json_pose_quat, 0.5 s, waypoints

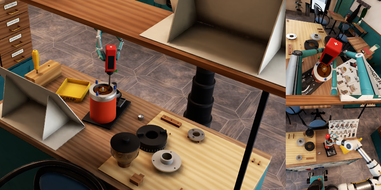R 531 -244 1157, 61 59 -53, 69 -72 -1, 30, tips 0 -40 198, 10 9 195, -7 9 195. Base. Camera 1653 625 1991, -70 -42 -58, -55 83 6
{"arm": {"position": [0.531, -0.244, 1.157], "rotation": [0.185, -0.812, -0.323, -0.450], "gripper": 0.030, "thumb": [0.000, -0.040, 0.198], "index": [0.010, 0.009, 0.195], "middle": [-0.007, 0.009, 0.195]}, "base": [0.000, 0.000, 0.000]}

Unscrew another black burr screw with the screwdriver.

{"arm": {"position": [0.531, -0.244, 1.152], "gripper": 0.026, "thumb": [-0.001, 0.014, 0.179], "index": [-0.003, -0.023, 0.182], "middle": [0.001, -0.022, 0.184]}}
